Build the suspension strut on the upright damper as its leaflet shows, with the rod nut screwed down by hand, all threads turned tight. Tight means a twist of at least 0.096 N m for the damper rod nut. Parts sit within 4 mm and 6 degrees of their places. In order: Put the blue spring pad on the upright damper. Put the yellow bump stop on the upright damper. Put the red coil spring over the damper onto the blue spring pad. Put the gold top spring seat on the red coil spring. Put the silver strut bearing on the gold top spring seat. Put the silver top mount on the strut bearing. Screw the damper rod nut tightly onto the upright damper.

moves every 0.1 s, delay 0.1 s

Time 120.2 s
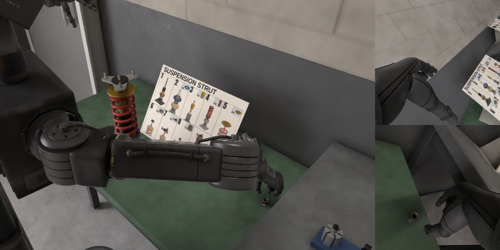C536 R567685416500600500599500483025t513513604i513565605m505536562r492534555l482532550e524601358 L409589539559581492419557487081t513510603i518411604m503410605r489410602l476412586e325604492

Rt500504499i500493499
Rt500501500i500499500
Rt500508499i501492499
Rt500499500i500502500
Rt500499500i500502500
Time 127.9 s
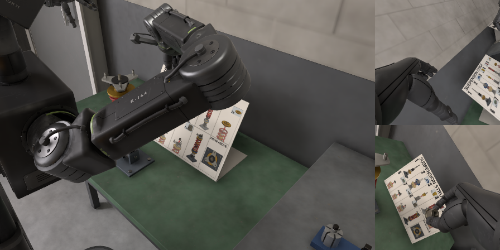C536 R489602455502600496522504597006t519525604i515551605m505537553r492536547l482535543e514554364 L409589539559581492419557487081t513510603i518411604m503410605r489410602l476412586e326604492

R455496519500475501500t500522491
R455497519500475501500i499481491
R455497518500475500500
R455498518500475500500t499520492e492503534
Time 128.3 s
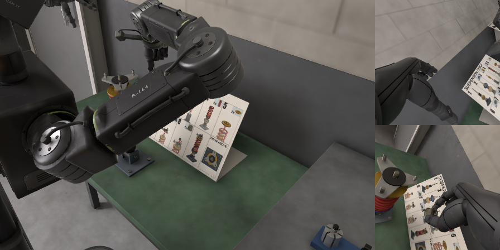C536 R475601462503600496494505600006t519526604i517552605m505537553r492536547l482535543e512555374 L409589539559581492419557487081t513510603i518411604m503410605r489410602l476412586e325604492

R455499518500475500500e491504535
R456501518500475501500e490506536
R457504517500476500500
R459507516500477500500
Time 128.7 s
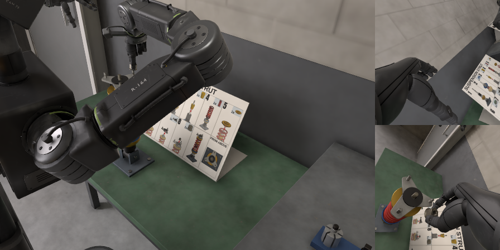C536 R460601468505600496465505594006t518526604i517552605m505537553r492536547l482535543e509557386 L409589539559581492419557487081t513510603i518411604m503410605r489410602l476412586e326604492

R466510513500481500500
R475512509501486501500
R486509505501492501500
R493505501
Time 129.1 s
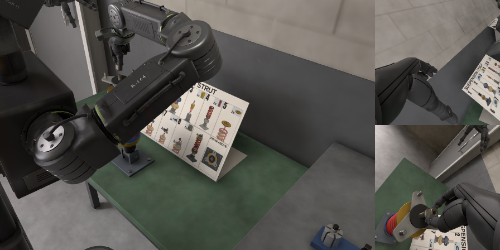C536 R450605472505600497448505585006t518526604i517552605m505537553r492536547l482535543e507561395 L409589539559581492419557487081t513510603i518411604m503410605r489410602l476412586e326604492

hold
hold
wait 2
R500499498502500499500
R500499498504500498500
